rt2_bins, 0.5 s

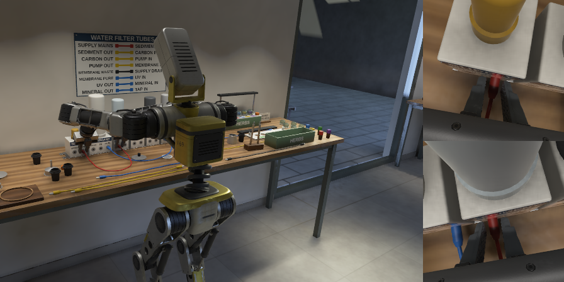R 634 32 41, 48 1 -88, 0 -100 -1, 24. L 635 226 42, 48 0 -88, 0 -100 0, 24. Base. Camera -1175 801 727, 75 -58 -31, -59 -80 7

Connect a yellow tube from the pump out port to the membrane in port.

0 103 123 161 128 128 96 193 101 137 161 127 127 169 181 128 128 128
